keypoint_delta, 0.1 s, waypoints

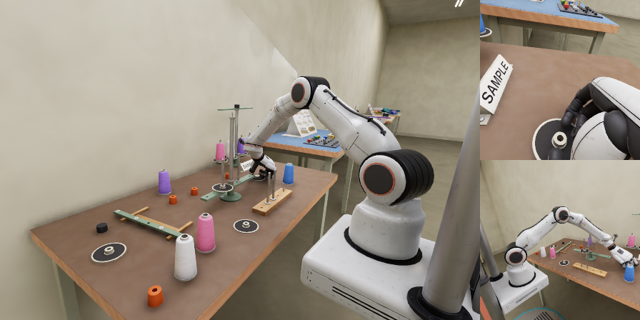R 109 454 1285, -23 91 35, 82 -1 57, 22, tips 24 36 155, 24 97 156, 9 62 105, -14 57 94, -30 55 84. Base. Camera 458, 1 27 96, 100 -3 0

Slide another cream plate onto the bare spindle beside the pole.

R500500500506499505494499496t500505500i500494500m500500500r500500500l500500499 B500500500
